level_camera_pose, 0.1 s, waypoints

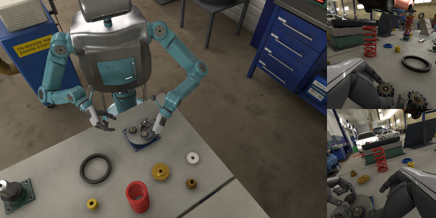R -244 891 582, 81 58 3, 3 0 -100, 29, tips 15 16 124, 15 77 125, 6 44 74. L -91 946 558, -69 73 -4, -6 0 100, 18, tips 16 -24 124, 15 -69 125, 6 -45 63. Base. Camera 1011, 0 80 60, 100 0 0
R439723395581558503503500400029t500500500i500500500m500500500 L477737390431573496494500600018t500500500i500500500m500500500 B500500500

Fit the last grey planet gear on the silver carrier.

R439723395582557503504500400030t500499500m500500499 L477739390431572496494499600004t502483496i503518495
